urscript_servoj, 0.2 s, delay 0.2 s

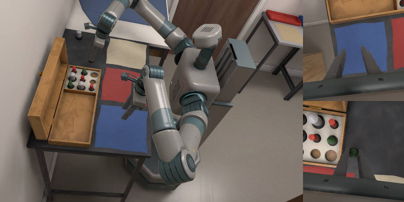R joints 111 35 -93 110 -85 89 -105, 601 -144 83, 25 0 -97, 0 -100 0, 23. L joints 134 59 -91 133 -62 97 -105, 409 277 179, 24 0 -97, 0 -100 0, 44. Torso joints 463. Base. Camera 510 915 1054, -19 -62 -76, -97 2 23
servoj([1.9363, 0.6162, -1.6238, 1.9222, -1.4864, 1.5512, -1.8372]) # right
rq_move(209) # right
servoj([2.3391, 1.0333, -1.5949, 2.3264, -1.0860, 1.6921, -1.8248]) # left
rq_move(167) # left
set_torso([0.463])
set_base([0.000, 0.000, 0.0000])

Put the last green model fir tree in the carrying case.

servoj([1.9398, 0.4758, -1.6031, 1.9355, -1.4684, 1.5523, -1.6838]) # right
rq_move(216) # right
set_base([0.000, 0.000, 0.0001])
